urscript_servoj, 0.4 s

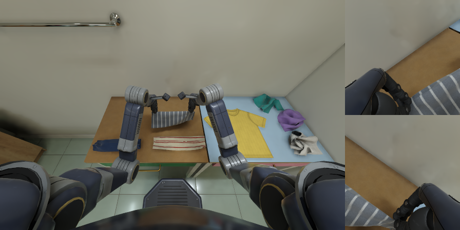R joints 12 30 -30 102 9 -95 23, 511 -104 935, -7 9 -99, 100 3 -7, 0, tips 15 35 125, 24 46 124, 7 48 125, -10 43 56, -22 42 51. L joints -10 27 -5 104 -3 -97 15, 503 100 934, -7 -7 -99, -100 0 7, 0, tips 15 -37 123, 23 -46 124, 5 -50 125, -10 -43 56, -22 -42 51. Torso joints 597. Base. Head 0 54. Camera 106 0 1448, 58 0 -82, 0 -100 0
servoj([0.2010, 0.5290, -0.5216, 1.7869, 0.1590, -1.6667, 0.4030]) # right
rq_move(255) # right
set_thumb([0.015, 0.035, 0.125]) # right
set_index([0.024, 0.046, 0.124]) # right
set_middle([0.007, 0.048, 0.125]) # right
set_ring([-0.010, 0.043, 0.056]) # right
set_little([-0.022, 0.042, 0.051]) # right
servoj([-0.1796, 0.4648, -0.0843, 1.8073, -0.0537, -1.7006, 0.2678]) # left
rq_move(255) # left
set_thumb([0.015, -0.037, 0.123]) # left
set_index([0.023, -0.046, 0.124]) # left
set_middle([0.005, -0.050, 0.125]) # left
set_ring([-0.010, -0.043, 0.056]) # left
set_little([-0.022, -0.042, 0.051]) # left
set_torso([0.597])
set_base([0.000, 0.000, 0.0000])
set_head([0.0016, 0.9508])

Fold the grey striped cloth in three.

servoj([0.1633, 0.6672, -0.4818, 1.6798, 0.2227, -1.7394, 0.4220]) # right
rq_move(254) # right
set_thumb([0.016, 0.048, 0.121]) # right
set_index([0.022, 0.042, 0.123]) # right
set_middle([0.006, 0.043, 0.122]) # right
servoj([-0.1726, 0.6106, -0.0684, 1.6911, -0.0240, -1.7798, 0.2477]) # left
rq_move(254) # left
set_thumb([0.015, -0.043, 0.122]) # left
set_index([0.022, -0.044, 0.124]) # left
set_middle([0.005, -0.046, 0.123]) # left
set_base([0.000, 0.000, 0.0001])
set_head([-0.0008, 0.9508])
